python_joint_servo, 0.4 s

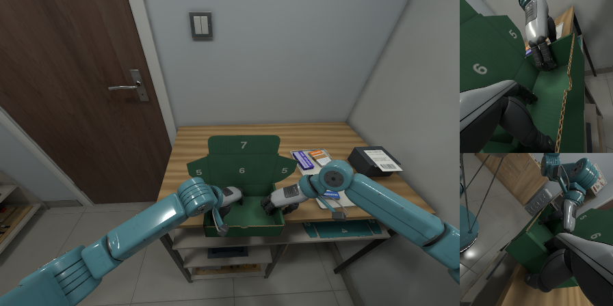R joints 42 47 -46 105 77 -65 -49, 451 -172 27, 11 -1 -99, 9 100 0, 30, tips 15 28 124, 21 73 125, 4 74 125. L joints 44 17 -59 103 26 -71 21, 464 -18 16, 1 -1 -100, -73 68 -2, 90, tips 15 6 124, 21 -96 126, 3 -100 124. Torso joints 268. Base. Head -2 42. Camera 166 -3 550, 74 -3 -67, -4 -100 0
right.servo_j([0.736, 0.812, -0.801, 1.839, 1.350, -1.138, -0.848])
right.gripper.move(0.030)
right.move_thumb(0.015, 0.028, 0.124)
right.move_index(0.021, 0.073, 0.125)
right.move_middle(0.004, 0.074, 0.125)
left.servo_j([0.771, 0.289, -1.022, 1.801, 0.459, -1.231, 0.364])
left.gripper.move(0.090)
left.move_thumb(0.015, 0.006, 0.124)
left.move_index(0.021, -0.096, 0.126)
left.move_middle(0.003, -0.100, 0.124)
torso.move(0.268)
base.move(0.000, 0.000, 0.000)
head.move(-0.039, 0.737)

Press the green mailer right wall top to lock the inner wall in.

right.servo_j([0.748, 0.813, -0.798, 1.846, 1.355, -1.151, -0.836])
right.move_thumb(0.015, 0.026, 0.124)
right.move_index(0.021, 0.069, 0.125)
right.move_middle(0.004, 0.069, 0.125)
left.servo_j([0.761, 0.292, -1.029, 1.782, 0.458, -1.216, 0.358])
left.gripper.move(0.086)
left.move_thumb(0.016, 0.003, 0.125)
left.move_index(0.021, -0.097, 0.126)
left.move_middle(0.005, -0.099, 0.125)
